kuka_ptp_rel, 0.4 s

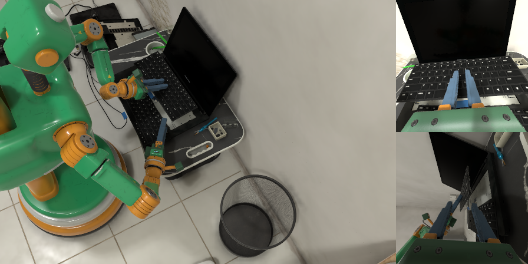R joints 45 55 -113 91 -118 -49 79, 364 -77 360, 61 79 -8, -4 -7 -100, 47. L joints 66 24 -120 109 -7 -89 -60, 440 87 352, 88 5 -47, 6 -100 1, 15. Torso joints 300. Camera 78 -690 1649, 26 37 -89, 87 -48 6

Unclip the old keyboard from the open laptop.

R: PTP_REL {A1 -0.52, A2 -1.65, A3 -0.50, A4 -7.12, A5 -3.80, A6 -8.26, A7 6.19}
L: PTP_REL {A1 2.78, A2 1.69, A3 1.53, A4 6.75, A5 2.16, A6 -3.78, A7 -2.57}
L: GRIP(7.1)
